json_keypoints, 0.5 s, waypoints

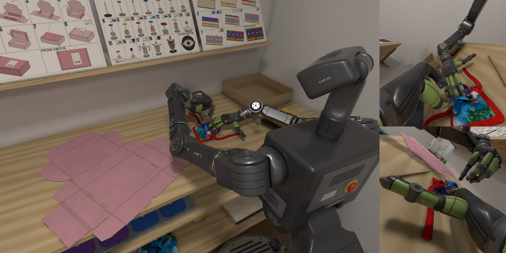R 545 -21 734, 9 38 -92, 20 90 39, 96, tips 122 4 33, 21 116 120, 4 125 121, -13 114 119, -33 115 94. L 574 42 850, -4 -38 -92, 8 92 -39, 32, tips 15 -3 124, 21 -50 122, 4 -50 121, -10 -38 58, -21 -38 55. Base. Camera -291 546 1466, 75 -34 -57, -40 -91 2
{"right": {"points": [533.9, -66.6, 844.1, 533.2, -73.3, 711.0, 556.8, 30.9, 756.2], "thumb": [122.4, 3.8, 33.1], "index": [21.4, 115.8, 119.8], "middle": [4.0, 125.3, 121.1], "ring": [-13.3, 114.3, 119.0], "little": [-33.4, 115.2, 94.0]}, "left": {"points": [578.7, 87.7, 960.7, 576.0, 65.4, 840.0, 571.9, 17.9, 860.0], "thumb": [15.0, -3.0, 124.2], "index": [20.7, -49.6, 122.4], "middle": [4.3, -49.8, 121.5], "ring": [-10.1, -37.6, 58.4], "little": [-21.2, -37.5, 54.8]}, "base": [0.0, 0.0, 0.000]}

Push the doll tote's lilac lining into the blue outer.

{"right": {"points": [533.9, -65.2, 841.6, 532.7, -73.4, 708.6, 556.2, 31.3, 752.4], "thumb": [122.4, 3.9, 33.1], "index": [21.4, 113.0, 121.2], "middle": [4.3, 124.8, 120.9], "ring": [-13.5, 113.6, 118.8], "little": [-33.4, 115.4, 94.3]}, "left": {"points": [628.2, 71.2, 959.0, 625.9, 72.1, 836.2, 634.0, 21.8, 846.7], "thumb": [14.6, -2.6, 124.2], "index": [20.7, -49.7, 122.4], "middle": [4.5, -49.5, 120.7], "ring": [-10.3, -37.5, 58.5], "little": [-20.1, -36.8, 55.5]}, "base": [-0.1, -0.1, 0.000]}
